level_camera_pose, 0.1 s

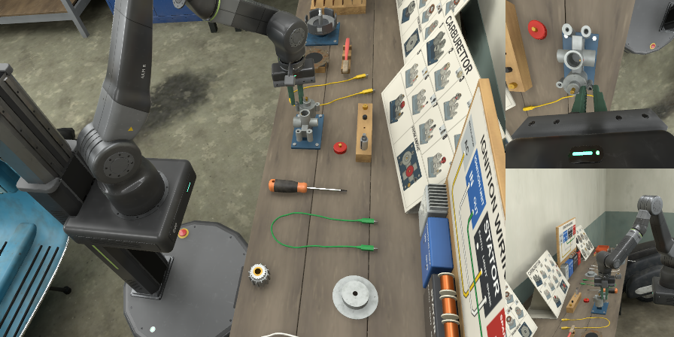R -21 816 863, 0 100 0, -100 0 2, 12. Base. Camera 1732, -14 78 61, 98 18 0
R495704466500600500400500502012 B500500500

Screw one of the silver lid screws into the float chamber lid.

R494704465500600500412500453012
